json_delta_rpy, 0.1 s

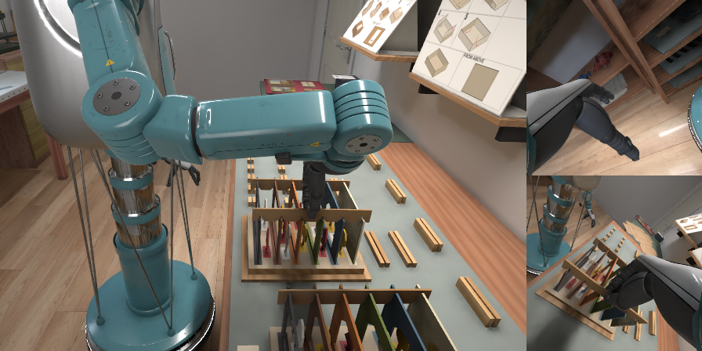R 363 -501 992, -2 -2 -100, 22 98 -2, 1, tips 15 37 124, 21 53 125, 4 54 125. L 144 310 581, -1 0 -100, -100 0 1, 96, tips 15 12 123, 21 -106 124, 4 -106 125. Base. Camera 157 -939 1317, 22 84 -49, 97 -23 5

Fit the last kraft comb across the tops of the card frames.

{"right": {"position": {"x": -0.2, "y": -0.1, "z": -3.4}, "grip": 0.00}}
